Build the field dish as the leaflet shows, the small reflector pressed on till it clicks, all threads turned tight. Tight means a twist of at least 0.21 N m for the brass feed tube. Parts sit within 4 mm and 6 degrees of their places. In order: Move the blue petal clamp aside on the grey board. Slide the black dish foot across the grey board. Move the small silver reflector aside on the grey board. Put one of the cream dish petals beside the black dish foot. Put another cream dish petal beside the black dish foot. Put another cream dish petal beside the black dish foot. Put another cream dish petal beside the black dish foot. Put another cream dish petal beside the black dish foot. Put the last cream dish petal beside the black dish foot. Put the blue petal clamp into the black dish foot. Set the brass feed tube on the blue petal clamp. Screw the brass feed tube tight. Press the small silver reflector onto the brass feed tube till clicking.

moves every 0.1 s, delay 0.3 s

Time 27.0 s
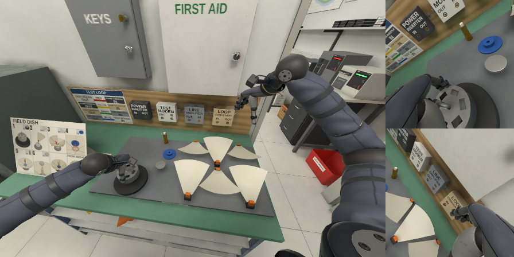C537 R557571368500600500469500595096t515488623i521606624m504606625r487607622l472604602e618568305 L427634340500600500514500401086t506501624i524401625m506399625r490457556l478458551e379585252

Lt501502500i500497500m500496500
Lt501501501i500496500m500496500
Lt506507500i500495499m501497500r500500503l501502503
Lt507507499i500497499r500501504l500501503
L499500500t507505499i499500500r500502507l500501504
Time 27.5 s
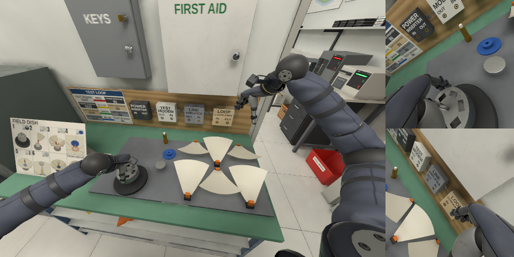C537 R557571368500600500469500595096t515488623i521606624m504606625r487607622l472604602e617568305 L427633340500600500514500401092t505505623i524398625m505396625r490457556l478458551e379585252

Lr500501504l500501502
Lt502501500r500499503l501502504
Lr500500502
Lt501500500r500500502l501501503
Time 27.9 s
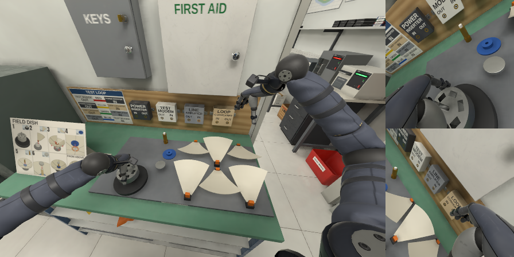C537 R557571368500600500469500595096t515488623i521606624m504606625r487607622l472604602e617568305 L427634340500600500514500401096t512511623i524396625m506394625r490459561l478459554e379585252

Ll500500502
Lr500501501
Lr500501501
hold
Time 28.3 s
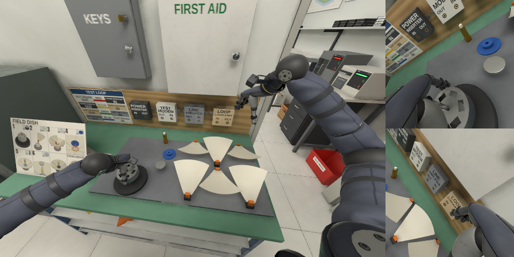C537 R557571368500600500469500595096t515488623i521606624m504606625r487607622l472604602e617568305 L427633340500600500514500401096t515512623i523394624m506394625r490459565l479461559e379585252

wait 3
L500498500
L500489500
L500477500
L500466500
L500463499
L500476499
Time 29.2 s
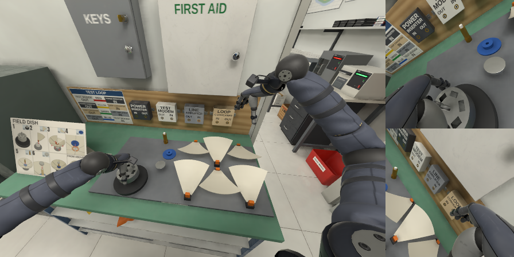C537 R557571368500600500469500595096t515488623i521606624m504606625r487607622l472604602e617568305 L427632340500600500514500401096t515512623i523394624m506394625r490460566l479461559e379585252

L500491500
hold
hold
hold
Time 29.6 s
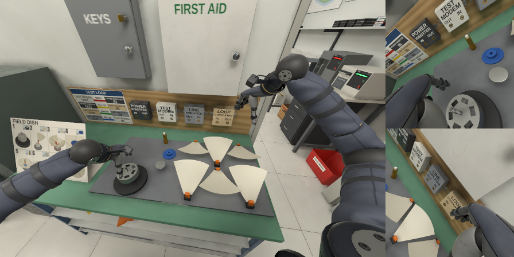C537 R557571368500600500469500595096t515488623i521606624m504606625r487607622l472604602e617568305 L427619340500600500514500401096t515512623i523394624m506394625r490460566l479461559e378579254

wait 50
Rr500497501
Ri501500500m501500500r500476499l501488505
Ri502500500m502500500r501442481l505457504
Ri502500500r502441455l507438480
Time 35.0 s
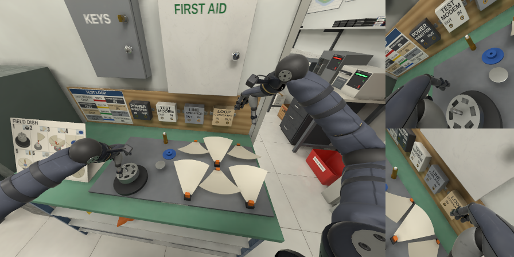C537 R557571368500600500469500595096t515488623i521606624m504606625r487607622l472604602e617568305 L427618340500600500514500401096t515512623i523394624m506394625r490460566l479461559e378579254

Rr503463450l505451456
Rl503479459
Rr501499489l501498478
Rl500501492
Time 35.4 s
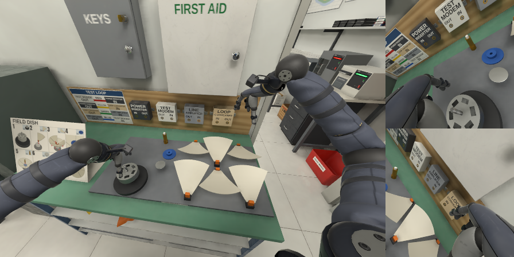C537 R557571368500600500469500595096t515488623i523605624m506606625r488550602l476559604e617568305 L427618340500600500514500401096t515512623i523394624m506394625r490460566l479461559e378579254

Rr500500498
Rr500501496l500501497
hold
Rr500500498
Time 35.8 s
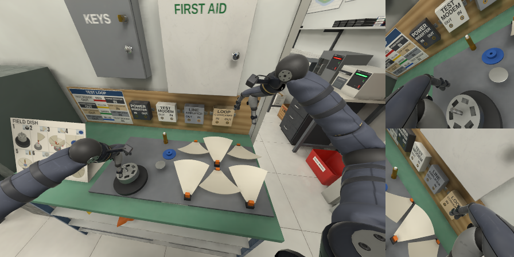C537 R557571368500600500469500595096t515488623i523606624m506606625r490540570l479538563e617568305 L427618340500600500514500401096t515512623i523394624m506394625r490460566l479461559e378579254

hold
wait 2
R484502499500497500500t500508501i500489501m500492500 L491486499502503500500t500486502i500508501m500509500
R467506499500495500500t500512501i500485501m500488500 L481475499504505500500t500482502i500512501m500512500
R456516498500494500500t500512501i501487500m500488500 L468482499505506499500t500484501i500511500m500512500
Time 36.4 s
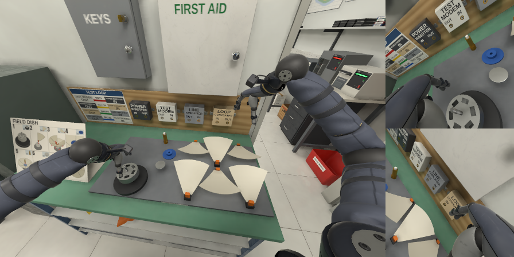C537 R557571368500600500469500595096t515488623i523606624m506606625r490540566l479539559e617568305 L427618340500600500514500401096t515512623i523394624m506394625r490460566l479461559e378579254

R452524498500493500500t500505500i501496500m500495500 L462497498504507498500t500489500i501506499m500512500
R452529499500492500500t500505500i500499500m500495500 L473502498503505499500t500488500i501508499m500512500
R454530499500493500500t500504500i500498500m500498500 Lt500492500i500511500m500512500
R456531499500493501500t500513501i499493501m500494500r500501498l500500498 L500500501500500500500t500494500i500511500m500512500
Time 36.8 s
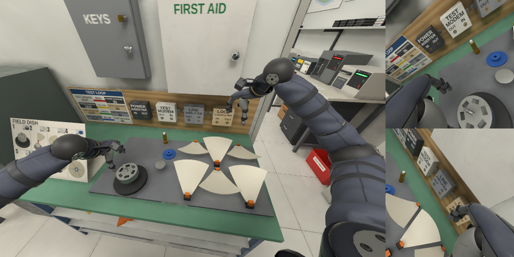C537 R545574367500600500464500593079t515499624i523591625m506595625r490540566l479539559e611571310 L419612340500600505508505400075t515496625i523407626m506405625r490460566l479461559e374576248

R455530498500492501500t500504500i500498500m500498500r499500500l500499500 Lt500497500i500511500m500505500
R454529497500492500500t500498500i500502500 Li500505500m500505500
R452528497500492500500r500500501l500500501e469519511 Lt500498500i500504500
R452527496501491500500e467519510 Lt500497499m500503499
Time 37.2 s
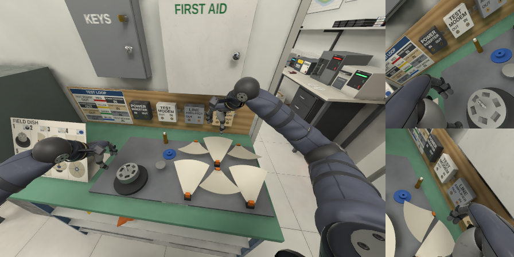C537 R525587366500600500453500589069t515506625i524588626m506591625r490540566l479540559e601578317 L413612339502600507503507400051t515485625i524418626m506420625r490460566l479461559e372575242

R452526495501491500500 Lt501488498i499507499m500507498r500500498l500500498
R452525495500491501500 Lt500497500i500502500m500502500r500500501l501500500
R452524495500491501500 Lt500502501i500499500m500498501r500500501
R452524494500490500500 Ll500500501
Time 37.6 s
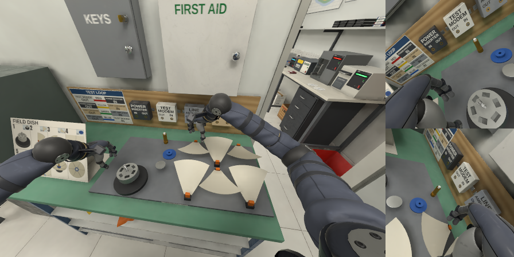C537 R507598365500600499444501583070t515505625i524589626m506589625r490540566l478539559e588586322 L413612339502600507503507400044t515483625i524424626m506424625r490460566l479461559e372575242

R451525493500490500500 L500500499
R452526493501490501500e465513500
R455529494501490501500e466515497
R462534495500492501500
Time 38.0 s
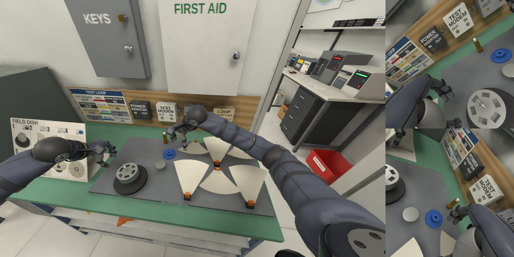C537 R486609363501600500433501574071t515504625i524590626m506589625r490540566l478539559e573590325 L413612339502600507503507400038t515479624i524426625m506426625r490460566l479461559e372575242

R469537496500495501500e479508497
R481535497e490503499
R491529499501499500500
R498518500
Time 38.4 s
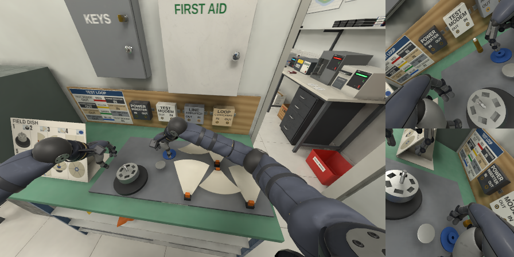C537 R464623360501600500422501562071t515504625i524590626m506589625r490540566l478539559e558596325 L413612339502600507503507400041t515481625i524425625m506425625r490460566l478461560e372575242

R500506500500500501500
hold
hold
R500506501
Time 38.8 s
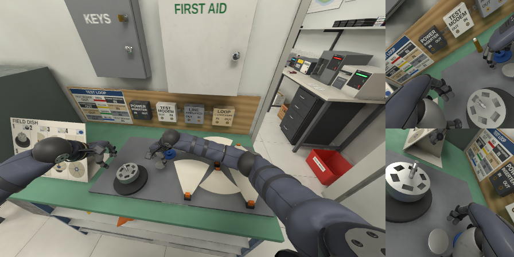C537 R458635359501600500420501560071t515504625i524590626m506589625r490540566l478539559e555597324 L413612339502600507503507400041t515481625i524425625m506425625r490460566l478461560e372575242

R500513502i500501500
R500518501t500505500i500498500m500497500r500500499
R500519500t500502500r499500500
R500516500t500503500i500499500r499500500e501502499
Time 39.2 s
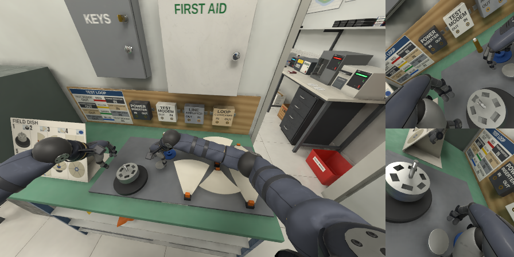C537 R458636359500600500420500561071t515504625i524590626m506589625r490540566l478539559e555598323 L413612339502600507503507400041t515481625i524425625m506425625r490460566l478461560e372575242

R500511500t500510500i500495500m500495500r500500498l501500498
Rt500502500i500499500m501499500r501500500l501500500
Rt500509499i500495500m500495499r500500499l501500499
Rt500498500m500496500r500500501l500500501
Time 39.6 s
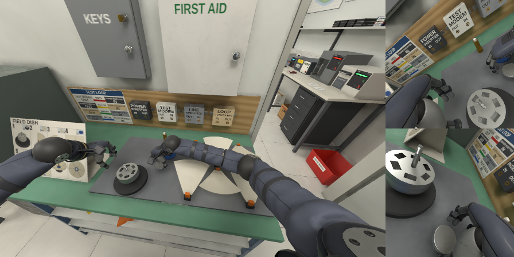C537 R458644360500600500420500560066t515507625i524588626m506587625r490540566l478539559e555600322 L413612339502600507503507400041t515481625i524425625m506425625r490460566l478461560e372575242

Ri500496500m500495500r500500501
Ri500495500m500496501
Ri500495500m500495500
Ri500495500m500495500
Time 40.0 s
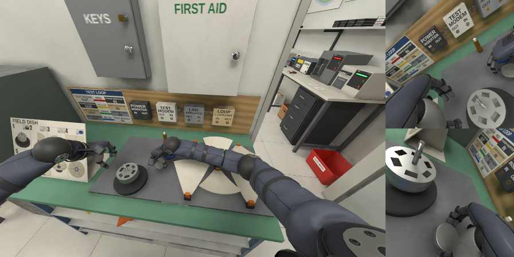C537 R458645360500600500420500561054t515514624i524583626m506582625r490540565l479539559e555600322 L413612339502600507503507400041t515481625i524425625m506425625r490460566l478461560e372575242

Ri500495500m500495500
Ri500495500m500495500
Ri500494500m501500500
Ri500494500m500501500
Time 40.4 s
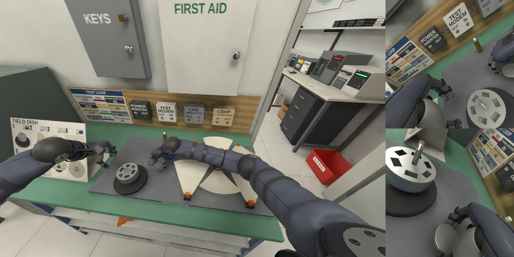C537 R458645360500600500420500561053t515510625i524578626m506577625r490540566l479539559e555600322 L413612339502600507503507400041t515481625i524425625m506425625r490460566l478461560e372575242

Rt500504499i500498499m500497499
Rt501513499i499495499m500493498r500500498l500500498
Rt501521498i499492498m500490497r500500497
Rt502522498i499490498m500491497r500500497l501500497
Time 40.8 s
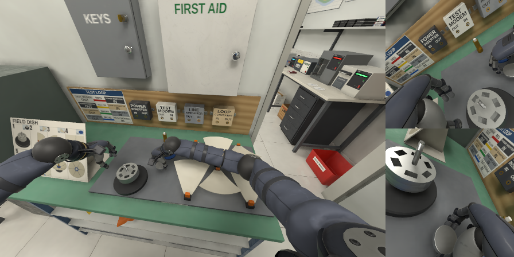C537 R458645360500600500420500561050t515509625i524573626m507575626r490540566l479539559e555600322 L413612339502600507503507400041t515481625i524425625m506425625r490460566l478461560e372575242

Rt501522497i499488497m499488497r500500497
Rr500500497l501501498
Rr500500497l501501498
Rt502522497m500489497r500500497l500500498
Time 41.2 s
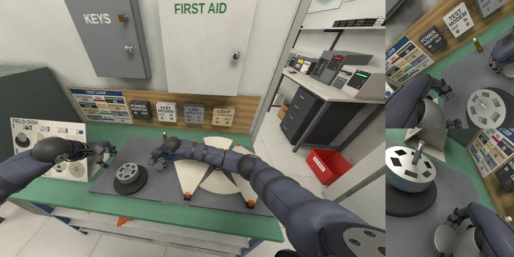C537 R458645360500600500420500561047t515511624i524573625m506573625r490540563l479539557e555600322 L413612339502600507503507400041t515481625i524425625m506425625r490460566l478461560e372575242

R501498500l500500498
R501489501500502500500r500501497l500500498
R502478504500506500500
R504475510500511500500l500501498
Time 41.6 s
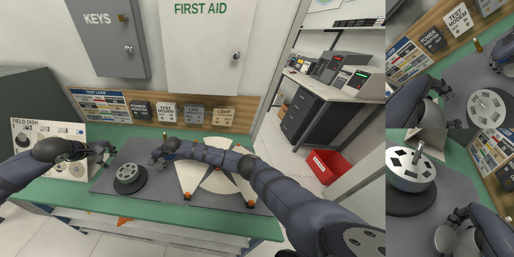C537 R458645360500600500420500561046t515511624i524572625m506572625r490540560l479540554e555600322 L413612339502600507503507400041t515481625i524425625m506425625r490460566l478461560e372575242

R507479517500515500500
R510486525500517500500r499501499
R513494530500517499500
R516499534500517500500
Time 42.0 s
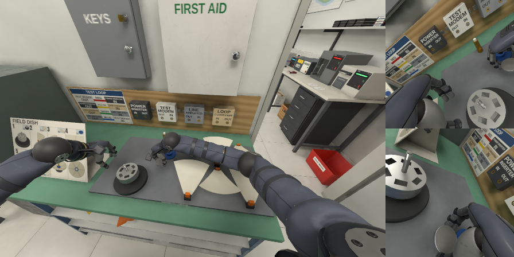C537 R459638362500600500426500567046t515511625i524572625m506572625r491541557l479540552e555597324 L413612339502600507503507400041t515481625i524425625m506425625r490460566l478461560e372575242

R518501536500518500500r500502499l500501500
R521502538500518500500e495497501
R523502539500518500500e494497501
R526504541501518500500
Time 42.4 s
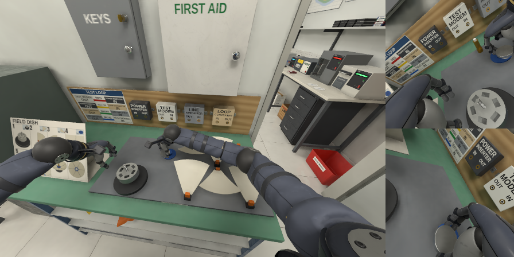C537 R465634374500600500445500584046t515511625i524572625m506572625r490542556l478541551e554594325 L413612339502600507503507400041t515481625i524425625m506425625r490460566l478461560e372575242

R526506540501517499500
R523510535500514499500e492489504
R518514527500510500500e492492503
R511517517501506500500e494498500
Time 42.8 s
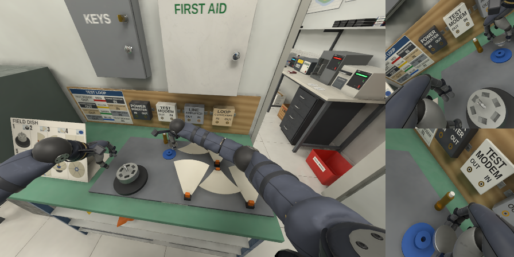C537 R473635389500600499467501594046t515511625i524572625m506572625r490543556l478542551e551592326 L413612339502600507503507400041t515481625i524425625m506425625r490460566l478461560e372575242

R505518508
R502513503
R501507501
R500503499
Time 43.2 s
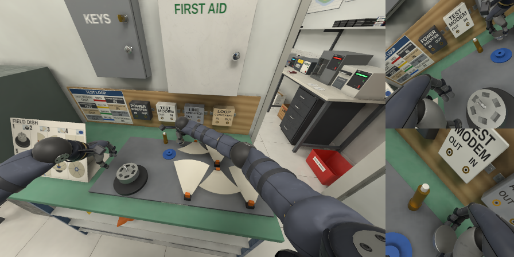C537 R482640403500600499485501599046t515511625i524572625m506572625r490543556l478542551e548589327 L413612339502600507503507400041t515481625i524425625m506425625r490460566l478461560e372575242

R500501499
hold
hold
Rt500511499i499494499m500495498
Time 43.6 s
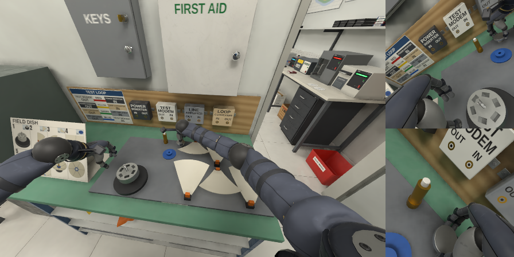C537 R483645405500600500486500599046t515511625i524572625m506572625r490543556l478542551e547590327 L413612339502600507503507400041t515481625i524425625m506425625r490460566l478461560e372575242

Rt501500500i500500501m500499500
Rt500499500i500502500m500501500
Rt500498500i500503500m500503500
Rt500497500i500503499m500504500
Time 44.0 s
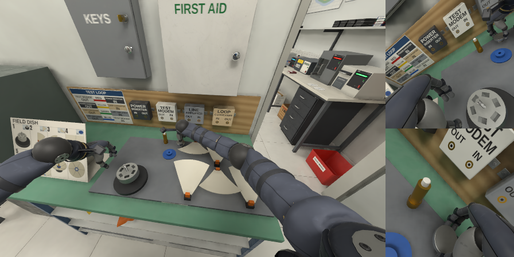C537 R483645405500600500486500599047t515510624i524572625m506572625r490543556l478542551e547590327 L413612339502600507503507400041t515481625i524425625m506425625r490460566l478461560e372575242

R500501500t500493500i500511500m500512500r500499502l500499501
Rt500493500i500513500m500514500r500496503l501498505
Rt500498500r500499505l500499503
Rt500502500r500499503l501499505
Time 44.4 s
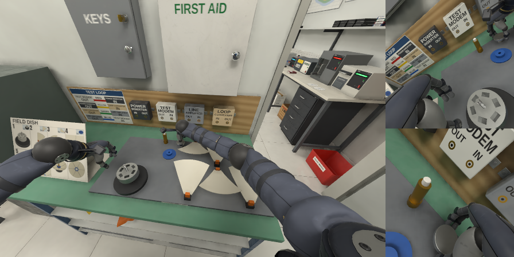C537 R483645404500600500486500599054t515507624i524576625m506576625r490543556l478542551e547590327 L413612339502600507503507400041t515481625i524425625m506425625r490460566l478461560e372575242

Rm500501500r500501505l501499504
R500493500
R500483500l500500502
R500471500r500500502l500500501
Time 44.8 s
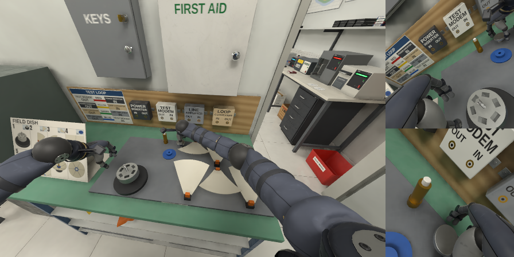C537 R483646405500600500486500599070t515503624i524588625m506589625r490541560l478540555e546590327 L413612339502600507503507400041t515481625i524425625m506425625r490460566l478461560e372575242

R501463500
R500467500
R500484500r500499501
R500497500
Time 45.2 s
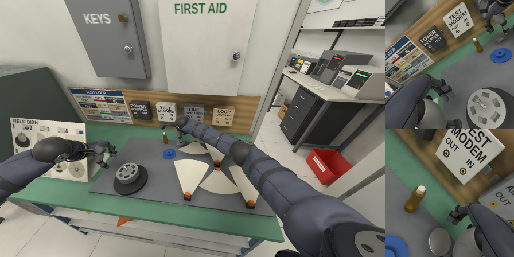C537 R483637405500600500486500599069t515505625i524588625m506589625r490541565l479539559e548588328 L413612339502600507503507400041t515481625i524425625m506425625r490460566l478461560e372575242

hold
hold
R511485495499502501500t500508500i500491500m500492500 L505494501495497498500t500493500i500505500m500505500
R522471490497505502500t500512500i500488500m500488500 L511490503489493495500
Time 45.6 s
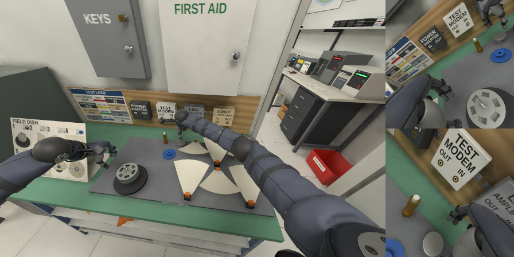C537 R483630405500600500486500599069t515505625i524588625m506589625r490540566l479539559e549584329 L413612339502600507503507400041t515481625i524425625m506425625r490460566l478461560e372575242

R535471485494509504500t500511500i500489500m500488500e534497501 L519492504486491493500i500505500m500505500
R543480481490512506500t500503500m500495500 L524498504485491493500i500501500m500501500
R545486479489514507500t500502500m500497500 L526503504485491492500t500492498i500504499m500504499r500500499l501500499
R544489478489514507500t500500499 L527505504485490491500t500499500i500502500m500503500r499500500l501500500
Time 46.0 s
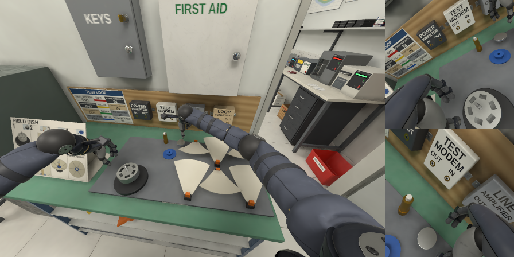C537 R489623402498600497491502600051t515513625i524579625m506580625r490540566l479539559e555583330 L416610340507600497510496401031t515475625i524429625m506429625r490460566l478461560e374574247

R544491477489514508500t500507499i499496499m500496499r500500499l500500499 L527506503486490491500t500494498i500503499m500503499r500500499
R545491477490515508500t500502500i499499500m500499500r499500500l500500501 L528506503487491490500t500503500i500500501m500500501r500500501
R546491477490515509500t500508499i499496499m500496499r500500499l500500499 L529507504487491490500
R547491477491514510500t500499500i500502500m500502500r500500501l500500501e542503480 L530508504487491489500
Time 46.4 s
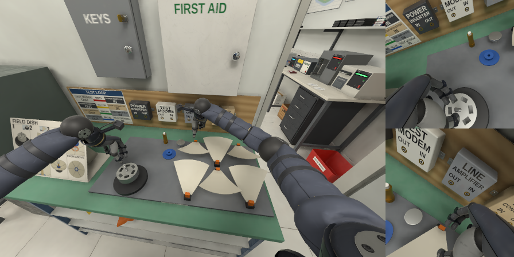C537 R507617392486598484510517598044t515517624i524575625m506575625r490540566l479539559e572583328 L428611341522595477522472406023t515471624i524433625m506433625r490460566l479461559e380574260

R548490477491514510500e542502477 L530509503487491489500t500502501
R549489478492514510500 L529509503488490488500
R550488480493515511500 L529509503489490488500
R551487483493515511500 L529509502489491488500
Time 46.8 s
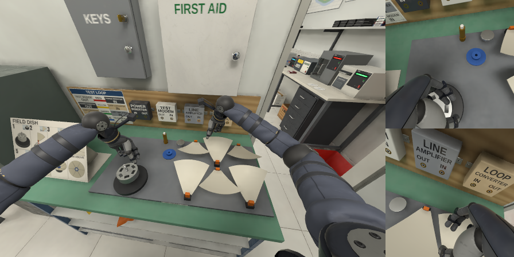C537 R526613382468592477527532591037t515521624i523573625m506573625r490540566l478539559e591585321 L441614342540584464528451418025t515473624i524433626m506432626r490460566l479461560e387576269

R551484488493514511500 L529509502489491487500
R550480495494514512500 L528510502490490486500
R547477505496514512500 L527512502491490486500
R542474514497514512500 L526513502491490486500
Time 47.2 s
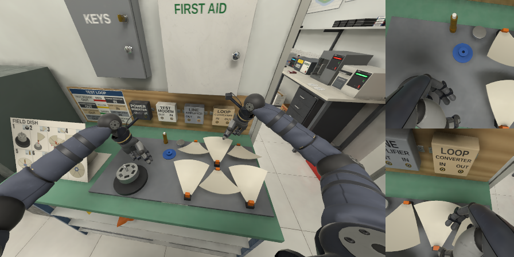C537 R547607375449583477540546579041t515519624i523575625m506575625r490540566l478539560e610582309 L455617343560568457528432432026t515474625i524433626m506432626r490460566l479461560e395581275

R538472522497514512500 L523515502491491486500
R536471527497514511500 L519517501492491487500
R537471526498511509500 L513519500494493489500
R539472521500507506500 L507519500496494491500
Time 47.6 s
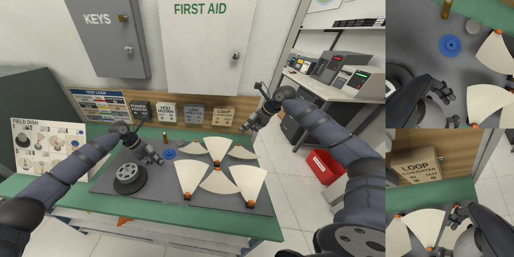C537 R565596379430570485545559567041t515519624i523575625m506575625r490540566l478539560e620575300 L467621344578547459521418446026t515474625i524433626m506432626r490460566l479461560e400588277

R541477511500504503500 L503513500
R539484502500502501500
R525492498
R509498499
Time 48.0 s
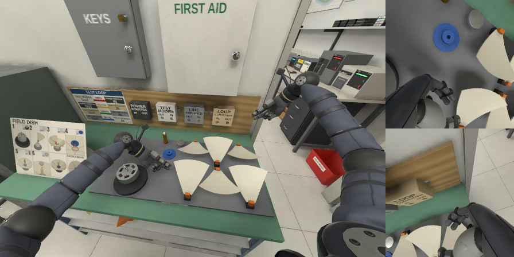C537 R582583389421561494546566559041t515519624i523575625m506575625r490540566l478539560e618572303 L473629344588531464513412455026t515474625i524433626m506432626r490460566l479461560e404596275

hold
hold
hold
hold
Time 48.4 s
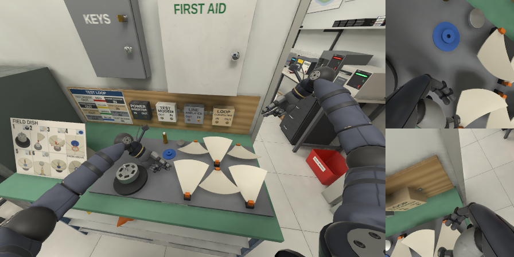C537 R591581389420560495547566558041t515519624i523575625m506575625r490540566l478539560e618569303 L473629345588531464513412455026t515474625i524433626m506432626r490460566l479461560e404596275

L500508499
L500517498500500499500
L502519499
L505515501
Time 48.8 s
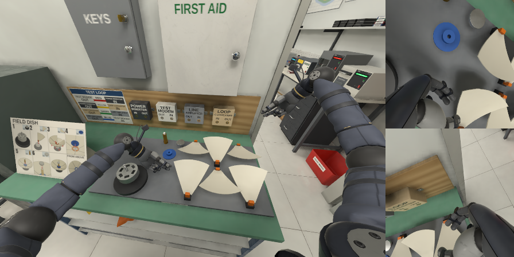C537 R590581389421561495547566558041t515519624i523575625m506575625r490540566l478539560e619569303 L473629345588531464513412455026t515474625i524433626m506432626r490460566l479461560e404596275

L513507504
L521502506
L524499508
L523499508t500498499i500502499m500501499
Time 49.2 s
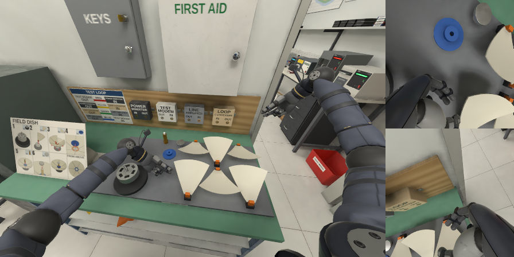C537 R590581389421561495547566558041t515519624i523575625m506575625r490540566l478539560e619569303 L475637345588530464512412455026t515474625i524433626m506432626r490460566l479461560e406599274

L517499506t500494499i500505499m500504499r500500499l500500499
L511499503t500498500i500502500m500503500l499500500
L505499501t500495499i500503499m500503499l500500499
Lt500502500i500499500m501500500l500500501
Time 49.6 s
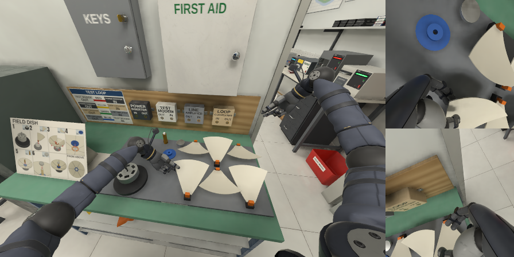C537 R590581389421561495547566558041t515519624i523575625m506575625r490540566l478539560e619569303 L484636348588530464512412455024t515472624i524434625m506433625r490460566l479461560e412599278

Lt500501500
Lt500499501i500502501m500503501
Li500504500m500504500
Lt500496500i500505500m500505500
Lt500495500i500505500m500505500
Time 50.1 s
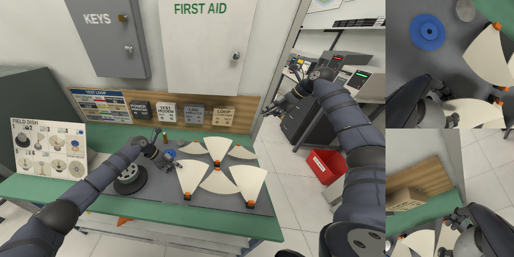C537 R590581389421561495547566558041t515519624i523575625m506575625r490540566l478539560e619569303 L486636349588531464512412455020t515470624i524435625m507436625r490460566l478461560e414599280

Li500505500m500505500
Lt500496500i500505500m500505500
Lt500496500i500505500m500505500
Lt500496500i500505500m500505500
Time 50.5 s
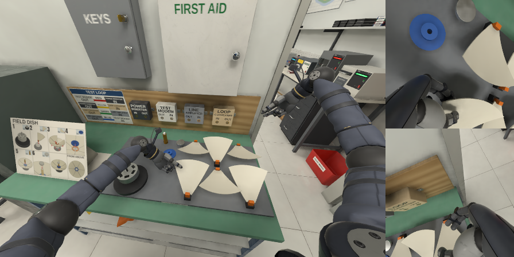C537 R590581389421561495547566558041t515519624i523575625m506575625r490540566l478539560e619569303 L486636349588530464512412455009t515466624i524441626m507442625r490460566l478461560e414599280

Lt500496500i500504500
L500500500t500496499i499502499m499502499l501500499
L500500500t501488495i498505497m499505496r500499498l501499498
Lt502481492i498508496m499508495r500500497l501500497
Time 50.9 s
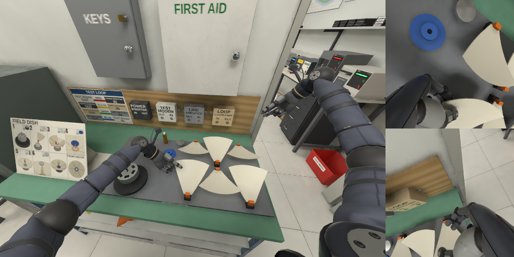C537 R590581389421561495547566558041t515519624i523575625m506575625r490540566l478539560e619569303 L486636349588530464512412455000t516462625i524447626m507447626r490460566l478461560e414599280

Lt502481492i498509496m499509495r500500497
Lr500500497l500500497
L499499501498500499500r500500497
L498497502496500497500r500500497l501499498
